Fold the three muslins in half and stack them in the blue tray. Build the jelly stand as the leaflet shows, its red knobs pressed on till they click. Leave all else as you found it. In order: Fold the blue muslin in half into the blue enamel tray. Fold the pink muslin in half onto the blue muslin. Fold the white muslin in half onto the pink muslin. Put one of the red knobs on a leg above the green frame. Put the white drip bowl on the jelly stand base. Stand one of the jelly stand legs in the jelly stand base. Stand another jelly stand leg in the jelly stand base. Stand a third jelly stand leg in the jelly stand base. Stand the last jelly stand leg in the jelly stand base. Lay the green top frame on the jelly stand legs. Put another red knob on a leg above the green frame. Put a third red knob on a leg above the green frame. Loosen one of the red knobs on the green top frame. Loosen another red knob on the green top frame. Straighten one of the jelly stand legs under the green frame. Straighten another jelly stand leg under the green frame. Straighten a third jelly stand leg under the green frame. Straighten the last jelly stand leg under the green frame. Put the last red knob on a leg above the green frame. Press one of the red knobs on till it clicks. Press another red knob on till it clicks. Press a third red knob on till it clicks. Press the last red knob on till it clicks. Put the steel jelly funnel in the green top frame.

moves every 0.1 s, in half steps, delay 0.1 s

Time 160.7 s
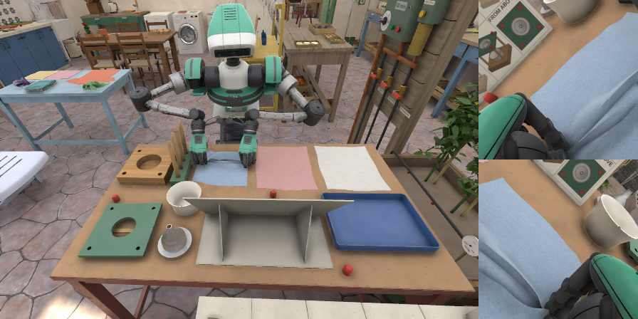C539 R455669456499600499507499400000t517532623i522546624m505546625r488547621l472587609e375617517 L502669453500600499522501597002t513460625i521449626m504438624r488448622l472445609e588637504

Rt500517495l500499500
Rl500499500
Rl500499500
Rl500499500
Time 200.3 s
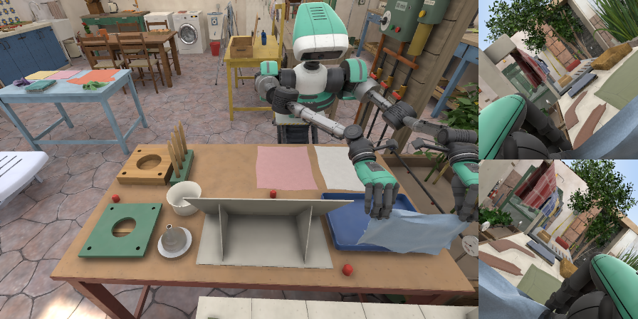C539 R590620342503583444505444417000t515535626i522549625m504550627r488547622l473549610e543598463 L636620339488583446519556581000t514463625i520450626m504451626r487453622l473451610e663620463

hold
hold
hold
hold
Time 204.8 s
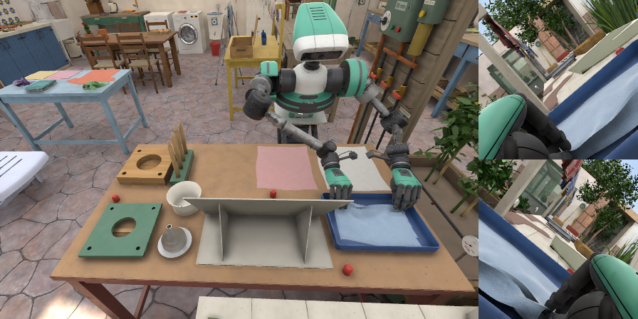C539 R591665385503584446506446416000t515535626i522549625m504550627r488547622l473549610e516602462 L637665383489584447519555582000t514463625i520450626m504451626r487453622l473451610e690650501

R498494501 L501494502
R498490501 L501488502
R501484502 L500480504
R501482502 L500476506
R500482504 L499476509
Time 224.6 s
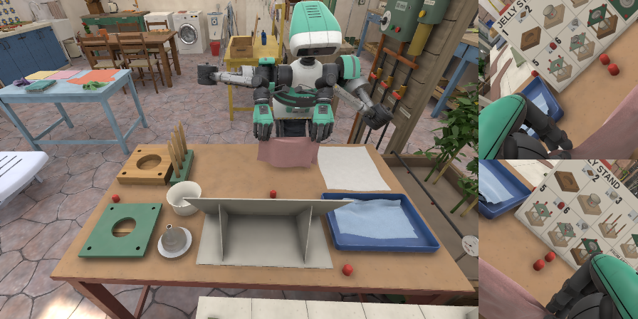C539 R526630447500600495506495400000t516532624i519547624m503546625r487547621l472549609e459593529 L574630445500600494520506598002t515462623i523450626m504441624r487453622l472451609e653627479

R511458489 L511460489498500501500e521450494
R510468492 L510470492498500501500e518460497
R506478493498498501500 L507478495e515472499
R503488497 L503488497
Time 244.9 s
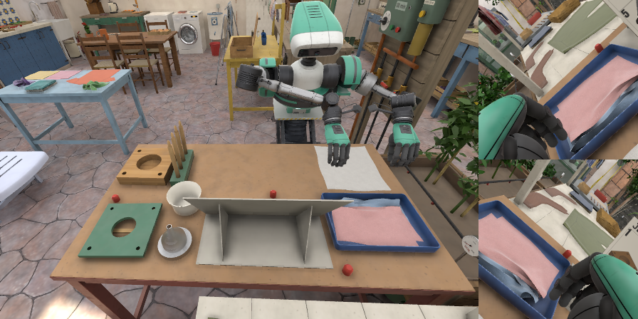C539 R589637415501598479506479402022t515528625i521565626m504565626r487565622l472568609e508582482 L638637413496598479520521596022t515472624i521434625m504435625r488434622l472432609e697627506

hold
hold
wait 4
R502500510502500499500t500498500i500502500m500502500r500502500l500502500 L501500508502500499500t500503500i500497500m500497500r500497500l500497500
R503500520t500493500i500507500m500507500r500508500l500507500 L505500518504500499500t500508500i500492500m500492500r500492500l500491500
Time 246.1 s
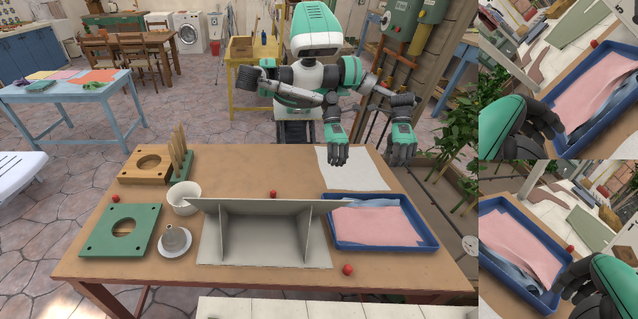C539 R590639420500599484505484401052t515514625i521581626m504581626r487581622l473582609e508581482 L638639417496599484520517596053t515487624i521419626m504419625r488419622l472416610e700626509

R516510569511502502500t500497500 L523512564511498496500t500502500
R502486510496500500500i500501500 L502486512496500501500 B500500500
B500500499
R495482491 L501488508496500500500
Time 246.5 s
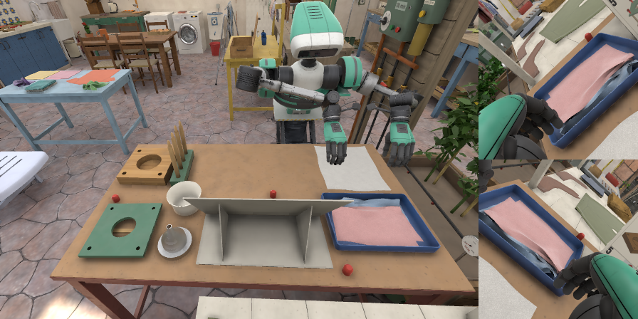C539 R591641424501599486504486401060t515509625i521584626m504584626r487585622l472587609e508581482 L639640420497599487521514597060t515491624i521416625m504416625r488415622l472413609e701625511

hold
R500492511498500501500 L498492507498500501500
R499494509 L500492511498500501500
hold
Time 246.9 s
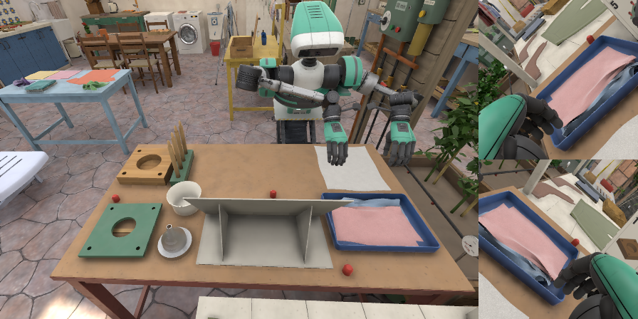C539 R591640424501599486505486401060t515509625i521584626m504584626r487585622l472587609e508581482 L639639420497599485521515597060t515491624i521416625m504416625r488415622l472413609e701625510

hold
L501492508
L501492502
L500492496
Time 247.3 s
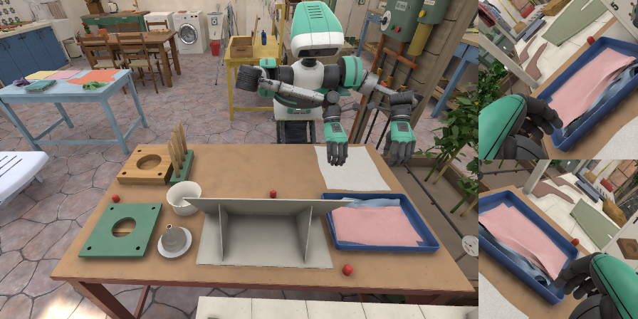C539 R591640424500599486504486401060t515509625i521584626m504584626r487585622l472587609e508581482 L639639419497599485521516597060t515491624i521416625m504416625r488415622l472413609e701625509

L499492492
hold
hold
L496494506
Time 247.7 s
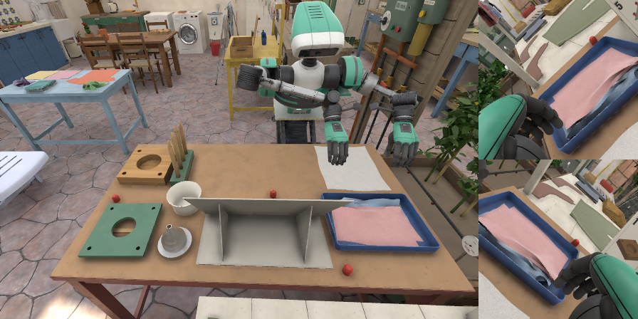C539 R591640424500599485505485401060t515509625i521584626m504584626r487585622l472587609e508581482 L640638418496599485521516597060t515491624i521416625m504416625r488415622l472413609e700626508

hold
hold
B499493500
B499479501
B498462501
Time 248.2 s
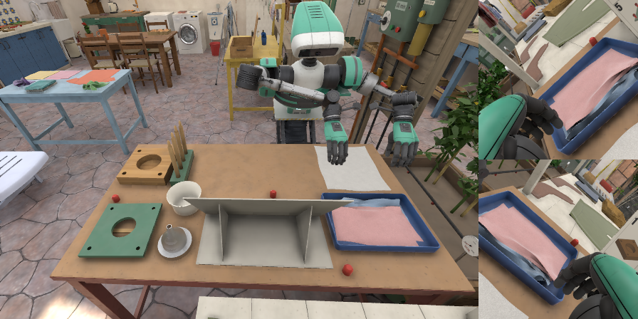C539 R589640424499599486505486401060t515509625i521584626m504584626r487585622l472587609e505581483 L638639417496599484521516596060t515491624i521416625m504416625r488415622l472413609e697626508

R482492509 L482490509 B501509500
hold
B500533492
L531498509 B500532495
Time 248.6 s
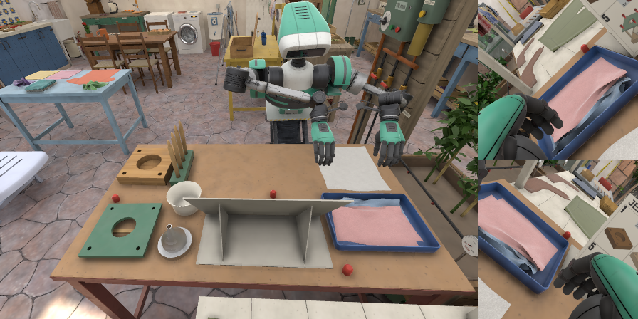C539 R581639426502599485504485401060t515509625i521584626m504584626r487585622l472587609e500581483 L629637419497599484522516596060t515491624i521416625m504416625r488415622l472413609e692626508

B501526501
L515504501 B502521503
hold
hold
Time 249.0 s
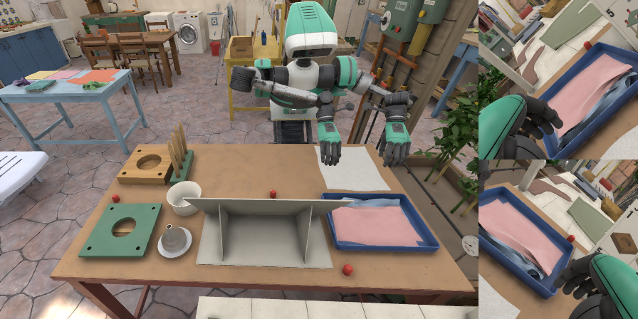C539 R587640423501599486503486401060t515509625i521584626m504584626r487585622l472587609e507581483 L636638416498599485522516596060t515491624i521416625m504416625r488415622l472413609e699626507

hold
hold
R486494508 L485490506 B500500498
hold
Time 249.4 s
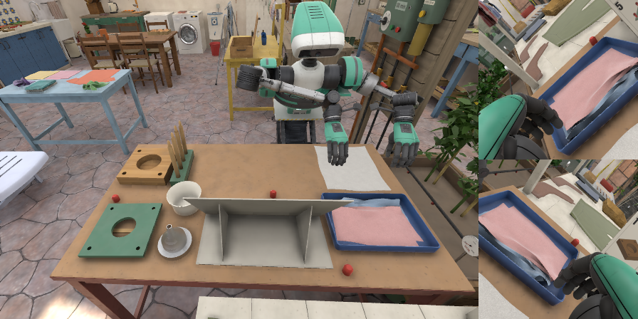C539 R590640424500599486504486401060t515509625i521584626m504584626r487585622l472587609e508581482 L639638417496599485521516597060t515491624i521416625m504416625r488415622l472413609e699626508

hold
hold
hold
R500496504 L500496504
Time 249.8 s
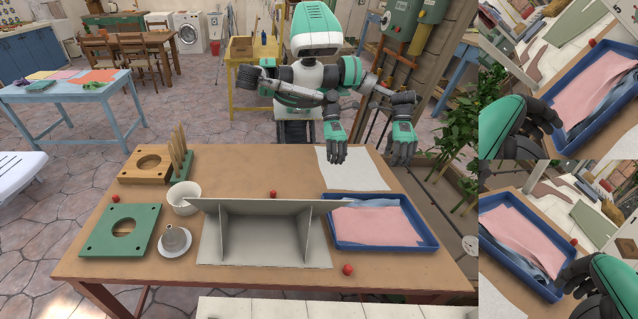C539 R590639425500599485504485401060t515509625i521584626m504584626r487585622l472587609e508581483 L639637417497599484521516596060t515491624i521416625m504416625r488415622l472413609e699626507

hold
hold
hold
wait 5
R500498504 L500498504 B500502500
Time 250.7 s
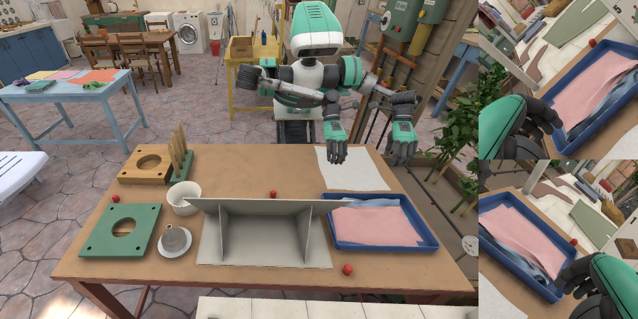C539 R590639425500599485504485401060t515509625i521584626m504584626r487585622l472587609e508581483 L638637417497599484521516596060t515491624i521416625m504416625r488415622l472413609e699626507

B500502501
L500498504 B500499500
hold
L500496504 B500501500
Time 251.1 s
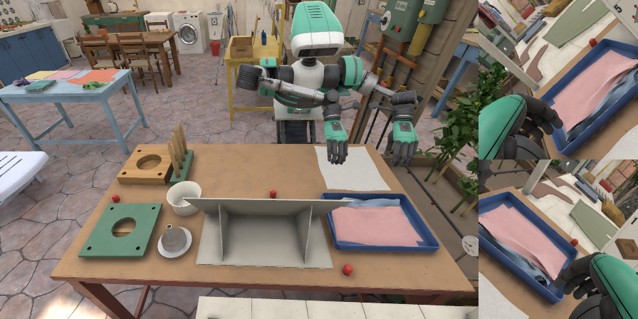C539 R591639425500599485504485401060t515509625i521584626m504584626r487585622l472587609e508581483 L638637417496599484521516596060t515491624i521416625m504416625r488415622l472413609e699626507

hold
L501496504
hold
hold
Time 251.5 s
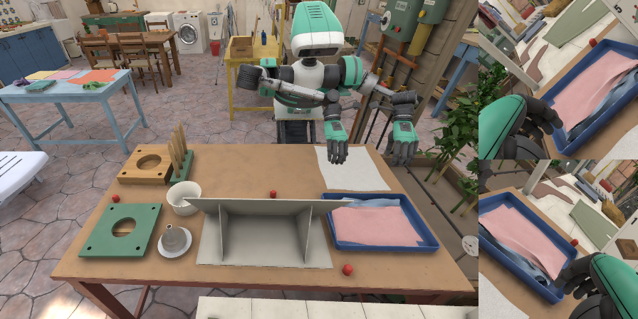C539 R591639425500599485504485401060t515509625i521584626m504584626r487585622l472587609e508581483 L639637417497599484521516596060t515491624i521416625m504416625r488415622l472413609e700626507

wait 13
B505500500
B513500500
B522500500
L498504494 B527501499
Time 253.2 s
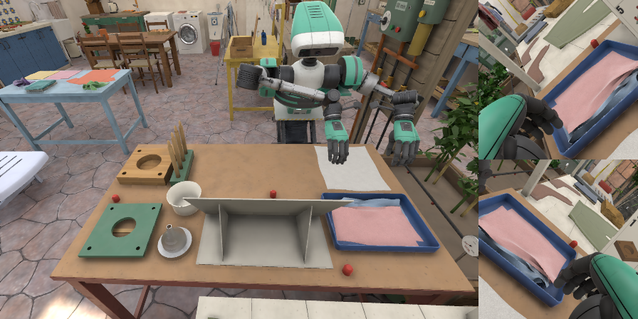C539 R591638422500599485504485401060t515509625i521584626m504584626r487585622l472587609e508581478 L639636414497599484521517596060t515491624i521416625m504416625r488415622l472413609e700626503

B527501499
L499500498 B523501499
B514500500
B505497500
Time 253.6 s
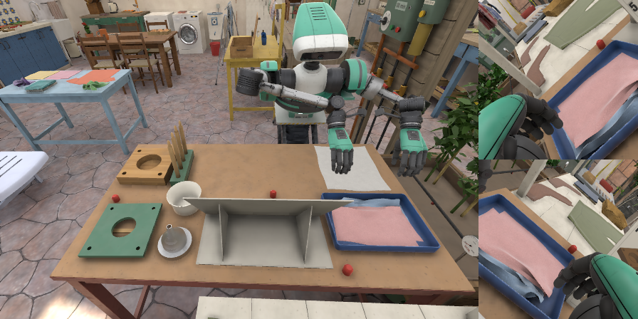C539 R591640411500599485504485401060t515509625i521584626m504584626r487585622l472587609e508581469 L639637403497599485521516596060t515491624i521416625m504416625r488415622l472413609e699626493

B500490500
B500478500
B500465500
B501453500
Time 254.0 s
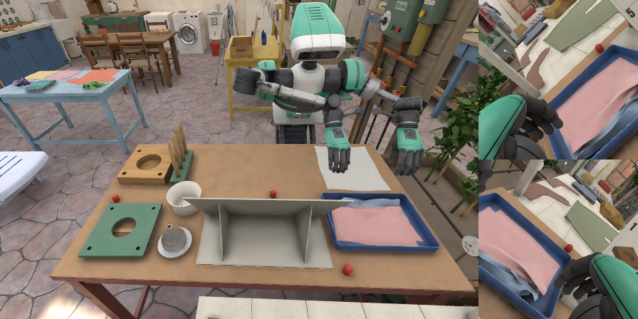C539 R584639412500599485504485401060t515509625i521584626m504584626r487585622l472587609e501581469 L632637404496599484521516596060t515491624i521416625m504416625r488415622l472413609e692626493

B501444500
B501437500
B501432500
B501430500
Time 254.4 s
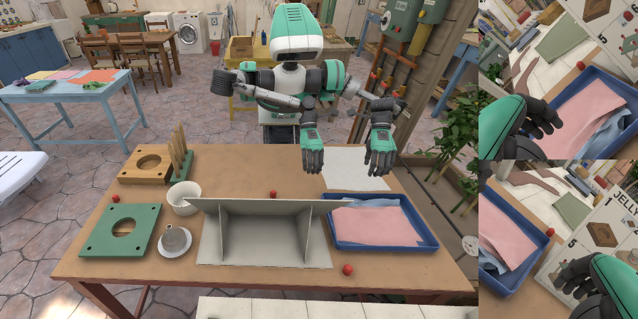C539 R559639412500599485504485401060t515509625i521584626m504584626r487585622l472587609e476581470 L606637405496599484521516596060t515491624i521416625m504416625r488415622l472413609e667626494

B501431501
B501435501
R503498501 B501441500
B501448500
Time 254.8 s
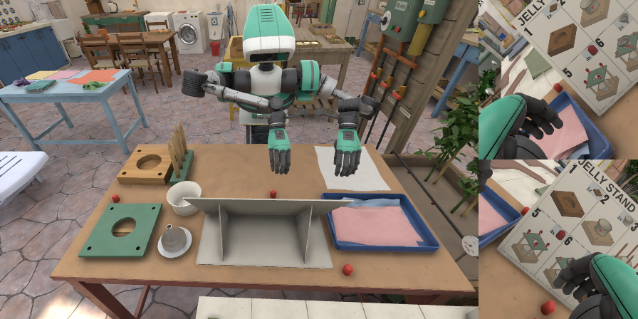C539 R531639413501599485504485401060t515509625i521584626m504584626r487585622l472587609e449581470 L579637405497599484521516596060t515491624i521416625m504416625r488415622l472413609e640626495

B500458500
B500470500
B500483500
B500494503
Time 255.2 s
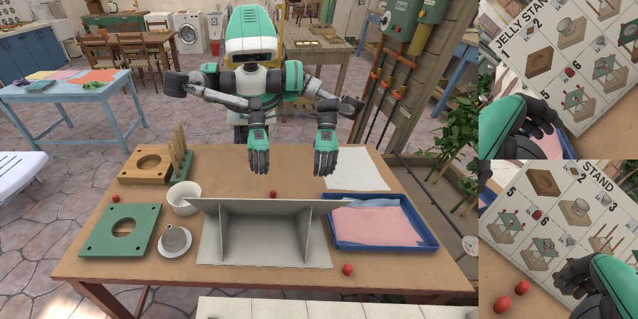C539 R518639413501599485504485401060t515509625i521584626m504584626r487585622l472587609e436581471 L565637406497599484521516596060t515491624i521416625m504416625r488415622l472413609e627626495

B497500514
B494501531
B490499549
B487499562
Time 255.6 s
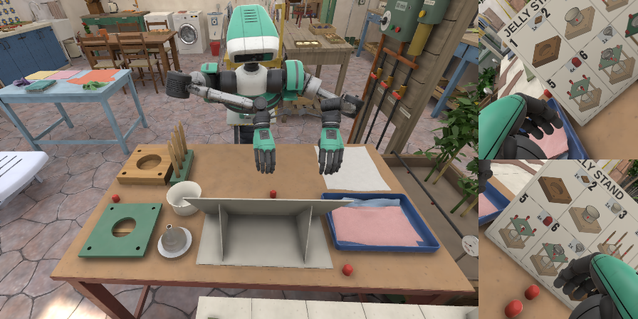C539 R529639416502599485512485402060t515509625i521584626m504584626r487585622l472587609e442581467 L578637412498599484514516598060t515491624i521416625m504416625r488415622l472413609e631626506

B485499569
B485499571
B486499568
B488499560
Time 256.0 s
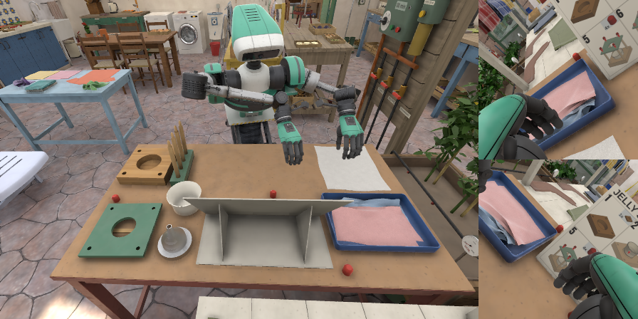C539 R555639428504599486531485406060t515509625i521584626m504584626r487585622l472587609e460581461 L603637434501599484494516599060t515491624i521416625m504416625r488415622l472413609e638626536

B491499546
B494499529
hold
hold
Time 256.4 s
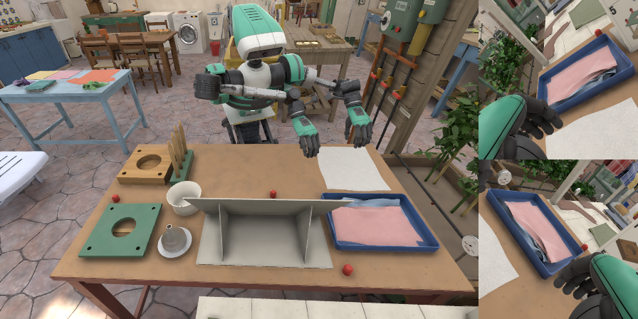C539 R566639436506599486539485409060t515509625i521584626m504584626r487585622l472587609e469581459 L614637446502599484485516598060t515491624i521416625m504416625r488415622l472413609e638626551

hold
hold
hold
hold
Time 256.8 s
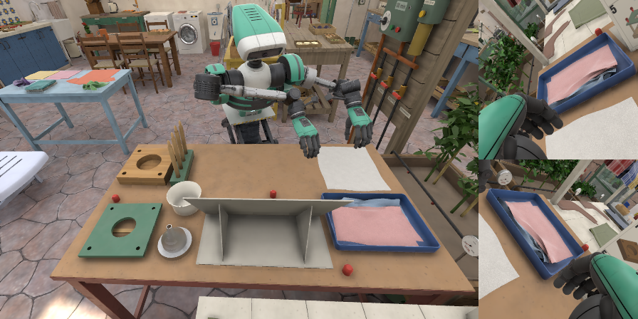C539 R566639435506599486539485409060t515509625i521584626m504584626r487585622l472587609e469581459 L613637445502599484485516598060t515491624i521416625m504416625r488415622l472413609e638626550

hold
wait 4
R508500503500502500500 L508500499500502500500
R518500508503506501500 L518502497502506499500
R529504514504510500500 L532506494504508500500
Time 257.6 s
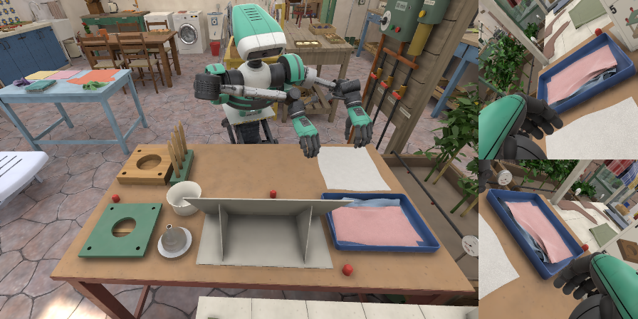C539 R566639435506599486539485409060t515509625i521584626m504584626r487585622l472587609e469581459 L614637445502599484486516598060t515491624i521416625m504416625r488415622l472413609e639626550

R539506517505514502500 L540508493504512500500
R546510519505518502500 L548512490506514500500
R550514519505520502500 L552516491508516499500
R549518522505520502500 L554520490508518499500
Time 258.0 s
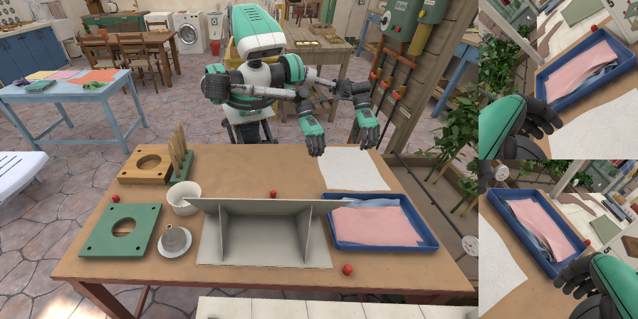C539 R575641439503599490528489405060t515509625i521584626m504584626r487585622l472587609e483582461 L623639443501599488495512599060t515491624i521416625m504416625r488415622l472413609e639625550

R548520520505520502500 L553522493506518500500
R547520521507518502500e567526519 L551524493506516500500
R546522519507518502500e562542517 L547526495506516500500
R541528518505518502500e558554516 L545532495506514500500
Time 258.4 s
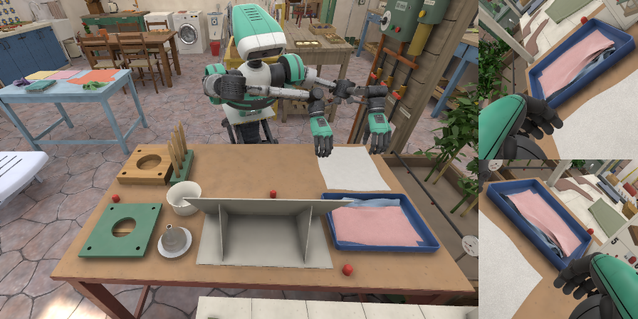C539 R585645443500600494515494401060t515509625i521584626m504584626r487585622l472587609e497588465 L633644442500600494507506600060t515491624i521416625m504416625r488415622l472413609e638626548

R540534515504516500500e554556518 L544536496506512498500
R535534514504514499500e543554518 L538536498506510498500
R528532511502512499500e537548518 L532534499504508499500
R521526509502508499500e527538515 L523526500502506499500
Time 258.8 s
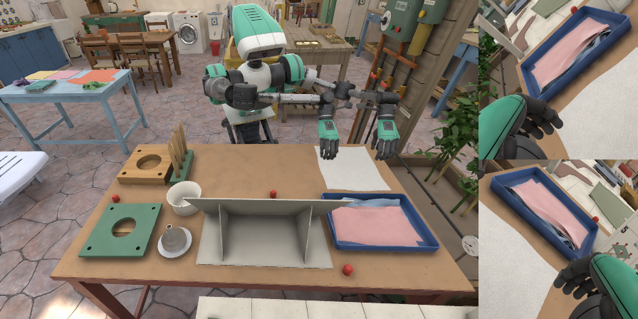C539 R593651446499600498504498400060t515509625i521584626m504584626r487585622l472587609e507599469 L642651441500600498516502599060t515491624i521416625m504416625r488415622l472413609e637627545

R513518506502506499500e521528511 L515520501
R507510502 L508510499
hold
hold
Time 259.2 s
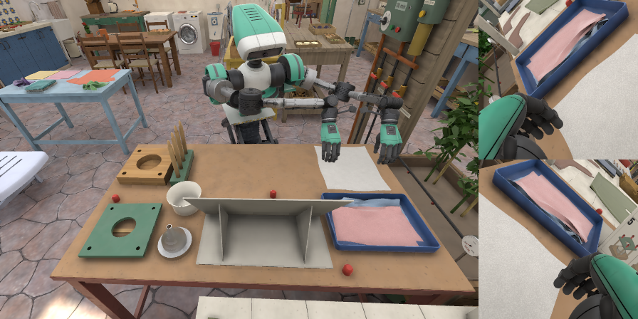C539 R595655447499600499501499400060t515509625i521584626m504584626r487585622l472587609e509602470 L644655441500600498518502598060t515491624i521416625m504416625r488415622l472413609e637628545

R498498501
hold
R497508503 L495508504
R496526506e497526497 L491526510
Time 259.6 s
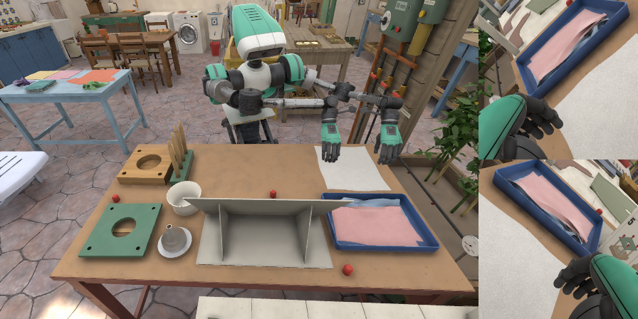C539 R595655447499600499501499400060t515509625i521584626m504584626r487585622l472587609e509602470 L644655441501600498518502598060t515491624i521416625m504416625r488415622l472413609e637628545

R494542507e499540496 L489542511
R495550504501500502500 L494548507
R498546501 L499544503
R500536500e501526502 L500536500
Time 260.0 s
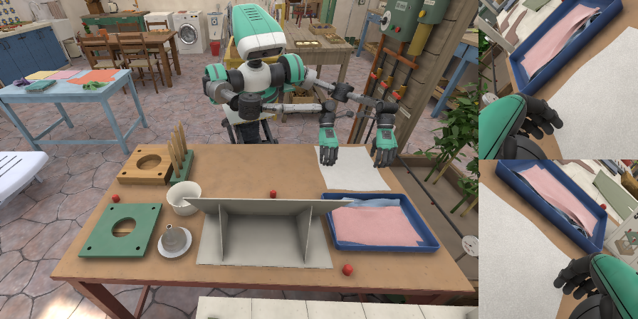C539 R594663448499600499501499400060t515509625i521584626m504584626r487585622l472587609e509609470 L643663442501600498518502598060t515491624i521416625m504416625r488415622l472413609e637631548

R501526502e499526503 L500528500
R499520503e498524501 L500518500
R500512500e499516503 L500510500
R498512501 L499512503502500499500
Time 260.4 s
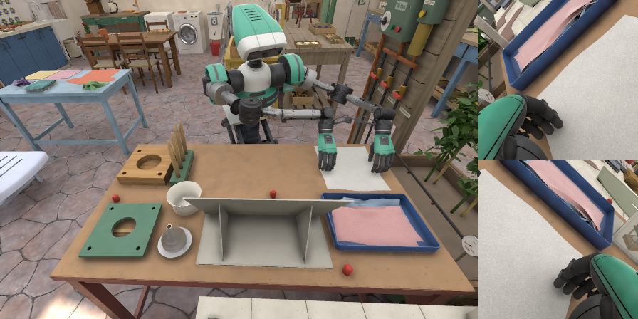C539 R594668448499600499501499400060t515509625i521584626m504584626r487585622l472587609e509613470 L643668442501600498518502598060t515491624i521416625m504416625r488415622l472413609e636632549

R500508500 L500508500
hold
hold
hold
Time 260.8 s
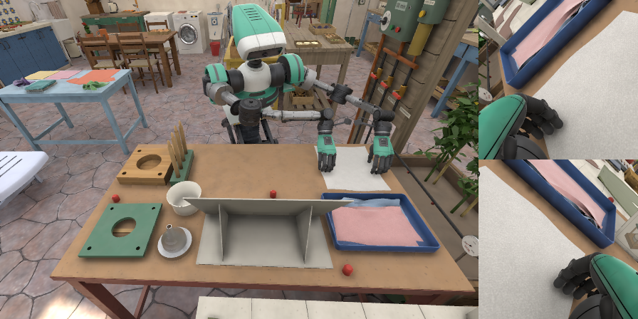C539 R594669448499600499501499400060t515509625i521584626m504585625r487585622l472587609e509614470 L643670442501600499518501598060t515491624i521416625m504416625r488415622l472413609e636632548

hold
Rt501500500m500501500
Rm500501500
Rm500501499 L500502500
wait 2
Rt501504500i500496500m500495501r500495500l500495500 Lt500494500i500505500m500505500r500505500l500505500
Rt500504500 L499504498
Ri500495500m500495500r500495500l500495500 Li500505500r500505500l500504500
Rt500505500i500495500m500494500r500495500l500495500 L500504500t500495500i500505500m500505500r500505500l500504500
Ri500495500r500495500l500495500 Li500505500m500505500r500505500l500504500
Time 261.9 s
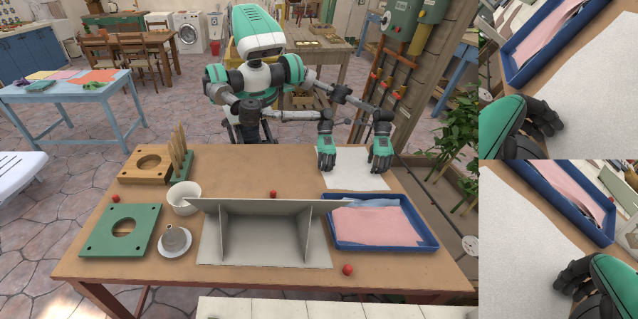C539 R594669448499600499501499400054t515511625i521579626m504581625r487579622l472581609e509614471 L643670442501600499518501598054t515488624i521420626m504420625r488420622l472419609e636632548

Ri500494500m500495500r500494500l500495500 Li500505500m500505500r500506499l500504500
Rt500505500i500494500m500494500r500494500l500495500 L500504500t500495500i500505500m500505500r500506499l500504500
Ri500494500r500494500l500495500 Li500506500m500505500r500505500l500504500
Rt500506500i500494500m500494500r500494500l500495500 Lt500495500m500505500r500504500l500504500
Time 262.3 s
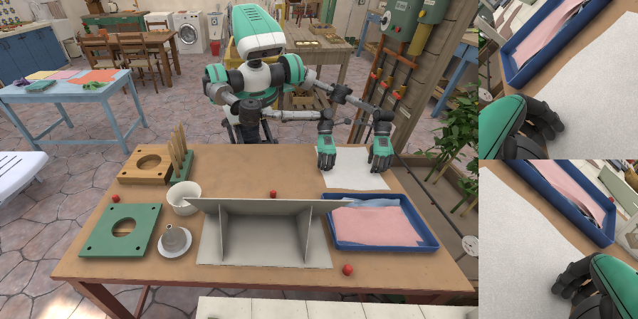C539 R594669448499600499501499400048t515511625i521573626m504576626r487573622l472575609e509614471 L643670442501600499518501598047t515486625i521422626m504425625r488427621l472424609e636632548

Ri500494500m500494500r500494500l500495500 Lt500495500i500506500m500505500r500504500l500504500
Rt501506500i500494500m500494500r500494500l500495500 Lt500494500i500507500m500505500r500505500l500505500
Rt501507500i500494500m500493500r500494500l500495500 Lt500494500i500507499m500505500r500505500l500505500
Rt500507500i500494500m500493499r500494500l500495500 Lt500494500i500509499m500505500r500505500l500505500
